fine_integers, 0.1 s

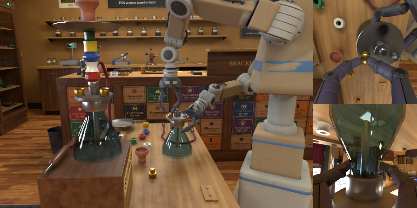R 403 138 120, 30 83 -47, -94 34 0, 49, tips 0 -32 145, 0 33 146. L 423 175 212, 1 0 -100, -84 -54 0, 8, tips 0 11 145, 0 -13 146. Base. Camera -4 1048 462, 48 -85 -22, -87 -49 -1
40256,13815,12034,-12282,17549,7424,4865,0,-3231,14548,0,3293,14642,42266,17538,21177,27526,-15130,100,790,0,1107,14479,0,-1343,14632,0,0,0

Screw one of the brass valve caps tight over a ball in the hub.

40158,13791,11768,-12310,17595,7385,3366,0,-866,13814,0,-213,13525,42200,17574,21039,27584,-15013,80,1226,0,1707,14579,0,-1643,14632,-15,7,2
